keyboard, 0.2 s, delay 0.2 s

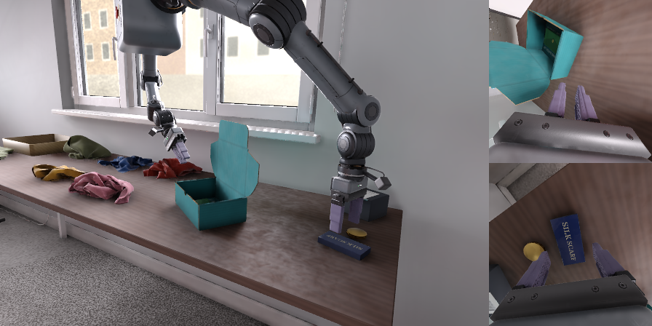R 275 314 703, 0 100 0, -74 0 -67, 81. L -231 255 1129, 51 69 -51, -47 72 51, 22. Base. Camera 387, 1 23 97, 100 -4 0

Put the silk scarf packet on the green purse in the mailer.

-
